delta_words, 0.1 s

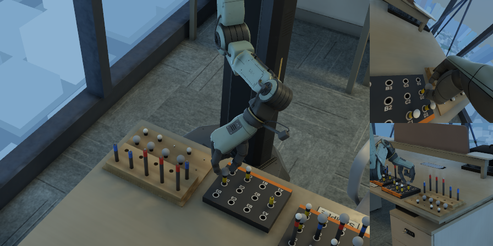R 119 1112 999, -6 100 -3, -95 -7 -30, 11, tips 20 35 148, 21 76 150, 8 54 75, -14 52 67. Camera 1204, 0 68 73, 100 0 0

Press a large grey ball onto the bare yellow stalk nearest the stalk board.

R up 14 away 1 tipaway 1 open 1t500500500i500500500m500499505r500498504
